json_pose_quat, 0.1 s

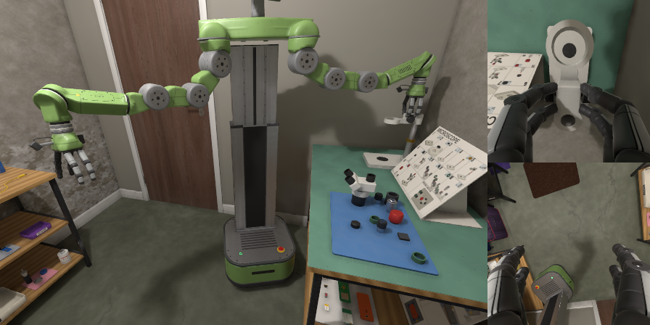R 431 -695 998, 15 2 -99, -58 -81 -10, 126, tips 18 -74 147, 18 74 147, -18 74 147, -18 -74 147. L 72 813 1054, 0 0 -100, -93 38 0, 31, tips 18 23 146, 18 -24 146, -18 -24 146, -18 23 146. Base. Camera 1175 -187 1348, -90 9 -42, 11 99 -3
{"right": {"position": [0.431, -0.695, 0.998], "rotation": [0.033, -0.949, 0.307, -0.066], "gripper": 0.126, "thumb": [0.018, -0.074, 0.147], "index": [0.018, 0.074, 0.147], "middle": [-0.018, 0.074, 0.147], "ring": [-0.018, -0.074, 0.147]}, "left": {"position": [0.072, 0.813, 1.054], "rotation": [0.001, 0.558, -0.830, 0.002], "gripper": 0.031, "thumb": [0.018, 0.023, 0.146], "index": [0.018, -0.024, 0.146], "middle": [-0.018, -0.024, 0.146], "ring": [-0.018, 0.023, 0.146]}, "base": [0.000, 0.000, 0.000]}

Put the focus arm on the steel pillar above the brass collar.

{"right": {"position": [0.432, -0.696, 0.998]}, "left": {"position": [0.073, 0.813, 1.056], "gripper": 0.016, "thumb": [0.018, -0.008, 0.130], "index": [0.018, 0.022, 0.119], "middle": [-0.018, 0.021, 0.119], "ring": [-0.018, -0.021, 0.119]}}
